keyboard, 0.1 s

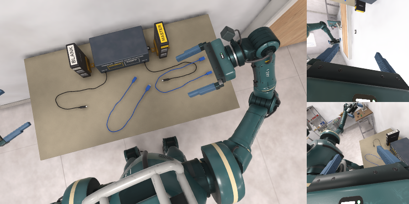R 93 544 167, -88 36 -30, -24 20 95, 110. L -415 564 70, 75 19 64, -61 -20 77, 110. Base. Camera 1054, 0 99 16, 100 1 0

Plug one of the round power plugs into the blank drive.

L> d2 f11 w21 k1 q3 l6 x40
